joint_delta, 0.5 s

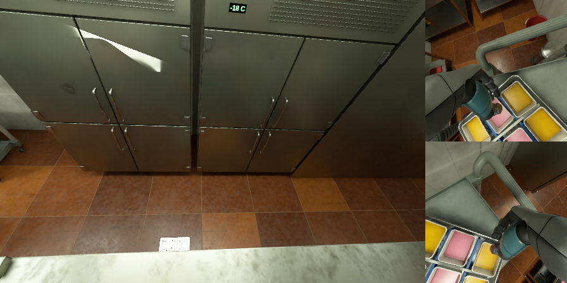R joints 80 76 -75 88 86 -86 95, 611 -568 146, -8 61 -79, 8 -79 -61, 13, tips 21 41 153, 30 75 155, 5 75 154. L joints 80 38 -75 107 76 -97 163, 626 49 150, 6 -60 -80, 8 -79 60, 18, tips 20 -38 153, 30 -77 155, 6 -76 154. Torso joints 558. Base. Camera -1136 -2519 1108, 61 -25 -75, -28 -96 9

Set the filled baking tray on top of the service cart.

R453484480473491564395501t500499500i500500500m500500500 L449544480508450553564499t500500500i499501499m500500500 B500500500
